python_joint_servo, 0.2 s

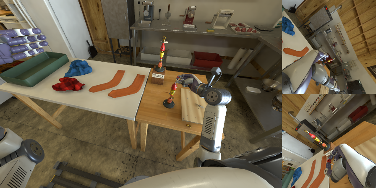R joints 3 12 32 131 43 -71 69, 517 -336 1027, 68 69 -23, 67 -72 -16, 3, tips 18 34 106, 18 59 107, 6 44 67, -10 41 59, -21 40 54. L joints 48 21 17 119 83 -92 93, 479 182 1299, -4 -100 7, -98 6 20, 96, tips 15 12 123, 21 -106 124, 4 -106 125, -13 -107 122, -28 -104 102. Torso joints 675. Camera 127 -22 1387, 66 -19 -73, -27 -96 0
right.servo_j([0.052, 0.206, 0.552, 2.285, 0.756, -1.234, 1.208])
right.gripper.move(0.003)
right.move_thumb(0.018, 0.034, 0.106)
right.move_index(0.018, 0.059, 0.107)
right.move_middle(0.006, 0.044, 0.067)
right.move_ring(-0.010, 0.041, 0.059)
right.move_little(-0.021, 0.040, 0.054)
left.servo_j([0.840, 0.366, 0.296, 2.085, 1.441, -1.602, 1.618])
left.gripper.move(0.096)
left.move_thumb(0.015, 0.012, 0.123)
left.move_index(0.021, -0.106, 0.124)
left.move_middle(0.004, -0.106, 0.125)
left.move_ring(-0.013, -0.107, 0.122)
left.move_little(-0.028, -0.104, 0.102)
torso.move(0.675)

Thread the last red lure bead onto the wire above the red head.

right.servo_j([0.033, 0.212, 0.533, 2.290, 0.750, -1.211, 1.218])
right.gripper.move(0.001)
right.move_thumb(0.018, 0.036, 0.105)
right.move_index(0.019, 0.056, 0.106)
left.servo_j([0.839, 0.366, 0.296, 2.084, 1.440, -1.601, 1.617])
